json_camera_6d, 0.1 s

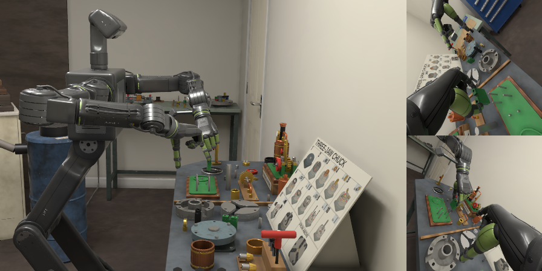R -41 57 1369, 24 83 50, 61 -53 59, 72, tips 15 -12 123, 15 105 124, 6 44 75, -10 40 66, -21 39 60. L 17 74 1573, 25 95 21, -3 -21 98, 25, tips 15 -19 124, 15 -73 126, 6 -45 63, -10 -43 56, -22 -42 51. Base. Camera 546, 3 -98 -21
{"right": {"position": [-0.041, 0.057, 1.369], "rotation": [-0.760, -0.161, 0.630, 0.605, -0.530, 0.595], "gripper": 0.072, "thumb": [0.015, -0.012, 0.123], "index": [0.015, 0.105, 0.124], "middle": [0.006, 0.044, 0.075], "ring": [-0.010, 0.040, 0.066], "little": [-0.021, 0.039, 0.060]}, "left": {"position": [0.017, 0.074, 1.573], "rotation": [-0.969, 0.247, 0.021, -0.032, -0.207, 0.978], "gripper": 0.025, "thumb": [0.015, -0.019, 0.124], "index": [0.015, -0.073, 0.126], "middle": [0.006, -0.045, 0.063], "ring": [-0.010, -0.043, 0.056], "little": [-0.022, -0.042, 0.051]}, "base": [0.000, 0.000, 0.000]}

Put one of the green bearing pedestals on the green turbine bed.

{"right": {"position": [-0.041, 0.057, 1.369], "rotation": [-0.760, -0.161, 0.630, 0.605, -0.529, 0.595], "gripper": 0.071, "thumb": [0.015, -0.012, 0.123], "index": [0.016, 0.106, 0.124], "middle": [0.007, 0.044, 0.075], "ring": [-0.010, 0.040, 0.067], "little": [-0.021, 0.039, 0.060]}, "left": {"position": [0.017, 0.089, 1.576], "rotation": [-0.969, 0.246, 0.021, -0.031, -0.204, 0.978], "gripper": 0.010, "thumb": [0.016, -0.030, 0.123], "index": [0.016, -0.062, 0.124], "middle": [0.006, -0.045, 0.063], "ring": [-0.010, -0.042, 0.056], "little": [-0.022, -0.042, 0.051]}, "base": [0.000, 0.000, 0.000]}
